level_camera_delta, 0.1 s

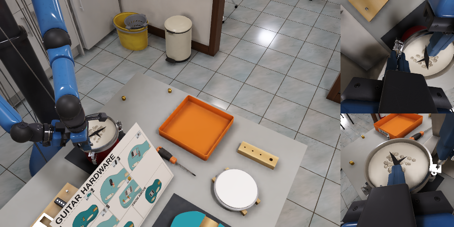R -372 946 668, 86 44 27, 30 0 -95, 0. L -338 906 584, 0 100 0, -16 0 99, 8. Base. Camera 1100, -3 78 63, 100 3 0

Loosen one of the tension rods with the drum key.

R499506501500500502500 L501505499500512500492 B500500500
